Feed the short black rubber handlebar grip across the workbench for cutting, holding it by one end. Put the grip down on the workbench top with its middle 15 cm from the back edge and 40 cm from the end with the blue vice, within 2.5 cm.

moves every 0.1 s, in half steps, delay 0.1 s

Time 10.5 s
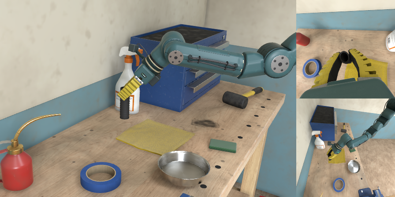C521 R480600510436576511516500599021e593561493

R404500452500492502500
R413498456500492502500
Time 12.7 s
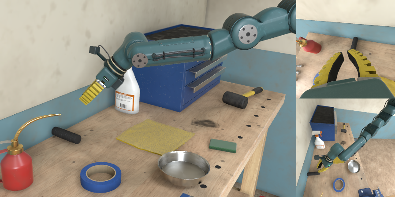C521 R455600497435576505508500600015e565540487

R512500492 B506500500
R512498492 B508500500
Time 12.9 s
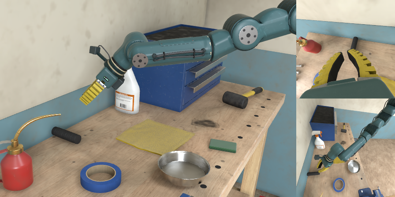C521 R455601496435576505508500600015e565541487

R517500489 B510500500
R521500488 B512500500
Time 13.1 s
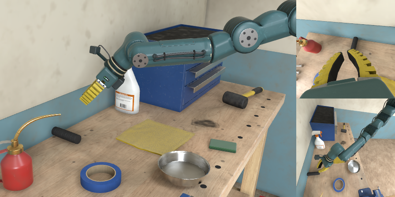C521 R455600496435576505508500600015e566543488

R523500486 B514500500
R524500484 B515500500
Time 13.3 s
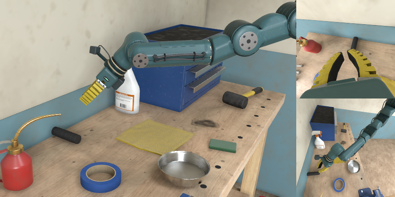C521 R455600496435576505508500600015e566546489

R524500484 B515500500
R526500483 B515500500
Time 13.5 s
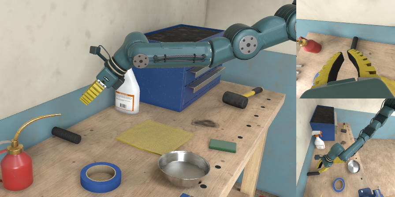C521 R455600496435576505508500600015e567548490

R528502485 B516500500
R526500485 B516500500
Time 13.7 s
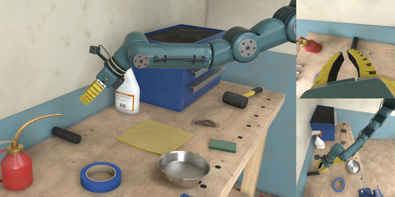C521 R455600496435576505508500600015e567551491

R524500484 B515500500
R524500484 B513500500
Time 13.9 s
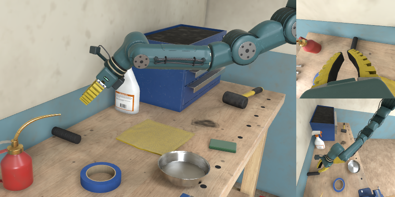C521 R455600497435576505508500600015e567553493

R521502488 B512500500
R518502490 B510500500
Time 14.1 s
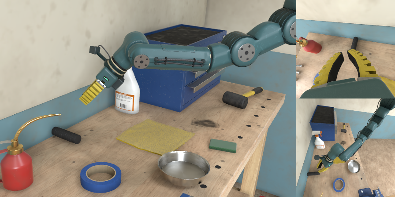C521 R455600496435576505508500600015e567555494

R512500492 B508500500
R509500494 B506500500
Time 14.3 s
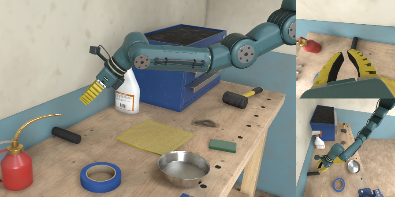C521 R455600496435576505508500600015e567556495

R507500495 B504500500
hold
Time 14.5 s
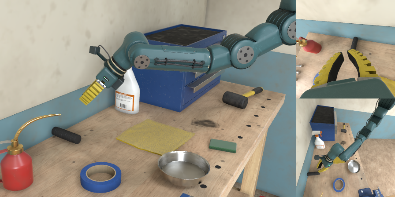C521 R455600496435576505508500600015e567556495

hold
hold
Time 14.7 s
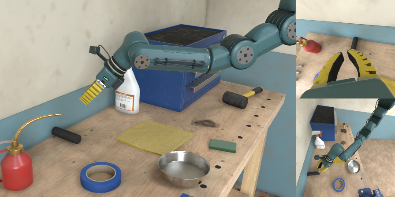C521 R455600496435576505508500600015e567557495

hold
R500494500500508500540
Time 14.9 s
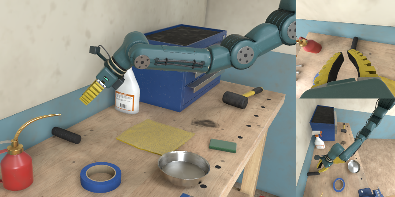C521 R455600496435576505508500600015e567557495

R500486500502520502540
R498476500501536504540
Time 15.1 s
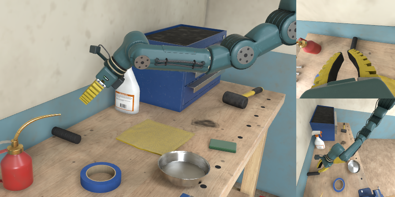C521 R455599496435576508512500599021e567556495

R498470502501548504540
R496468501503552507540
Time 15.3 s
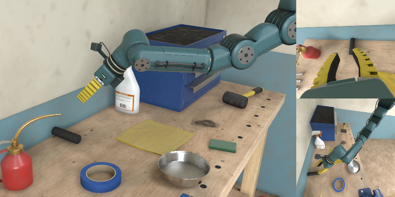C521 R455597497436575518527500596046e566556493

R498470500503546507539
R500478500501534504500
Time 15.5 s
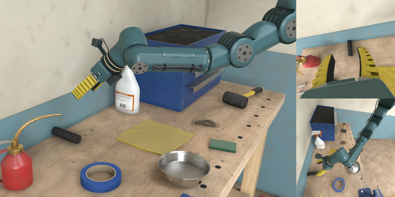C521 R454593497439573530544500590074e564554490

R500486502502522502500
R500494500
